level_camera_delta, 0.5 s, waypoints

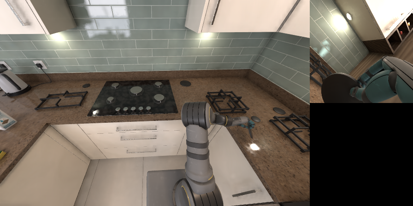R 532 497 336, 79 58 -20, 56 -81 -15, 1, tips 15 31 104, 15 45 105, 5 44 105. Base. Head -3 43. Camera 619, 0 68 73, 100 0 0

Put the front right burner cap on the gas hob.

R452499530501487502499t501521492i501485493m499493496 B500499500 E497500
